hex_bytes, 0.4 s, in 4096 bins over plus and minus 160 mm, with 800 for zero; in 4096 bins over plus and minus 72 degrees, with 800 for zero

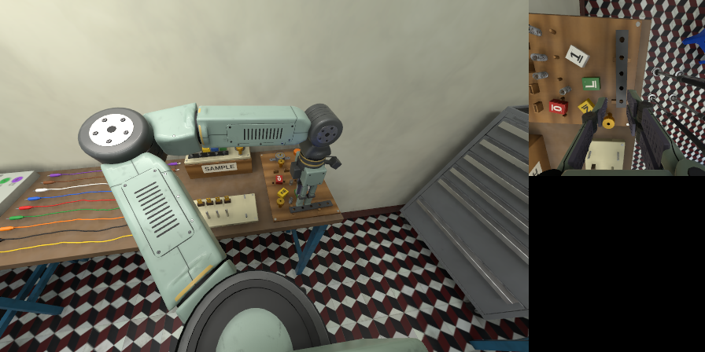R 116 444 333, -1 100 0, 19 0 -98, 32. Base. Head -7 47. Camera 516, 0 73 68, 100 0 0

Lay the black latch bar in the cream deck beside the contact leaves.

93085A9267FE8037F5BBB800800800800800
